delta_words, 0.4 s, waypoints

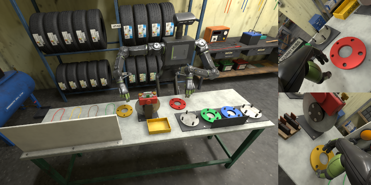R -147 721 853, 1 100 1, 42 0 -91, 61, tips 15 9 124, 24 85 125, 6 85 125, -10 40 66, -21 39 60. L 387 747 896, 1 100 -6, 9 6 99, 28, tips 15 -25 125, 24 -68 126, 6 -69 126, -10 -40 66, -21 -39 59. Base. Camera 820, -3 62 79, 100 5 0

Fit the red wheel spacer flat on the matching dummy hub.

R left 1 down 1 tipaway 0 open 1t500500500i500500500m500500500r500500500l499500499 L left 73 down 16 away 8 ccw 1 open 32t500516500i500483500m500484500r500500500l501500500 B500500500
